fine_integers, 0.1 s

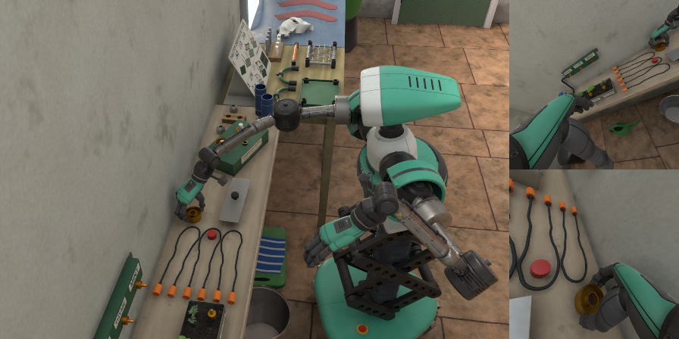R 720 -49 26, 0 -1 -100, 84 54 0, 53, tips 15 7 125, 23 75 125, 6 76 125, -10 40 60, -21 40 54. L 351 429 335, 0 0 -100, -100 1 0, 96, tips 15 12 123, 21 -106 124, 4 -106 125, -13 -107 122, -28 -104 102. Base. Camera 607 1194 1316, -7 -75 -66, -99 11 -2
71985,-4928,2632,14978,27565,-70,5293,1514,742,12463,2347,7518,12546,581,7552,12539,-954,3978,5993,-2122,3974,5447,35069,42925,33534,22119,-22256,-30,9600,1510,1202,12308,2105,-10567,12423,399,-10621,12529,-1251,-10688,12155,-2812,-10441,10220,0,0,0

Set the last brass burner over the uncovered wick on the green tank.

71979,-5014,2689,14979,27564,-70,3838,1613,2980,12253,2237,6327,12342,554,6404,12277,-953,4078,5751,-2130,4092,5213,35063,42908,33540,22119,-22257,-32,9600,1510,1202,12308,2105,-10567,12423,399,-10621,12529,-1251,-10689,12155,-2812,-10441,10220,-6,-2,-1
